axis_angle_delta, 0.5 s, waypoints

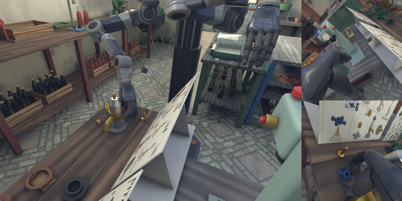R 435 -121 27, 0 1 -100, 76 65 0, 55, tips 15 12 125, 24 87 126, 6 78 125, -10 43 56, -22 42 51. L 422 293 374, 0 0 -100, -100 0 0, 96, tips 15 12 123, 21 -106 124, 4 -106 125, -13 -107 122, -28 -104 102. Base. Camera 1022 224 546, -76 -32 -56, -41 91 4

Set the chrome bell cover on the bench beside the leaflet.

right position: 3.8 -0.7 15.8; rotation: -0.01 0.03 -1.00 10.1; gripper: 6.7; thumb: 0.0 -0.6 0.0; index: 0.0 0.1 0.0; middle: 0.0 1.0 0.1; ring: 0.0 -0.3 0.9; little: 0.1 -0.2 0.8
left position: 0.0 0.0 0.0
base: 0.0 0.0 0.0
